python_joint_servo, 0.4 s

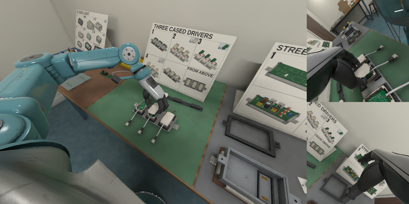R joints 144 30 -87 96 -88 94 -114, 535 -112 333, 0 0 -100, 100 0 0, 96, tips 15 -12 123, 21 106 124, 4 106 125. L joints 89 66 -71 117 112 -67 -45, 443 200 57, -1 -4 -100, 1 100 -4, 32, tips 15 -23 124, 21 -70 125, 4 -70 125. Torso joints 161. Base. Camera 201 44 411, 56 37 -74, 56 -83 0
right.servo_j([2.517, 0.532, -1.517, 1.682, -1.541, 1.635, -1.990])
right.gripper.move(0.096)
right.move_thumb(0.015, -0.012, 0.123)
right.move_index(0.021, 0.106, 0.124)
right.move_middle(0.004, 0.106, 0.125)
left.servo_j([1.546, 1.149, -1.244, 2.042, 1.958, -1.170, -0.779])
left.gripper.move(0.032)
left.move_thumb(0.015, -0.023, 0.124)
left.move_index(0.021, -0.070, 0.125)
left.move_middle(0.004, -0.070, 0.125)
torso.move(0.161)
base.move(0.000, 0.000, 0.000)

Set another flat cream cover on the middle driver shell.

right.servo_j([2.520, 0.531, -1.515, 1.679, -1.539, 1.638, -1.992])
left.servo_j([1.530, 1.159, -1.291, 2.036, 1.961, -1.120, -0.840])
left.gripper.move(0.017)
left.move_thumb(0.015, -0.026, 0.124)
left.move_index(0.021, -0.068, 0.125)
left.move_middle(0.004, -0.069, 0.124)
torso.move(0.160)
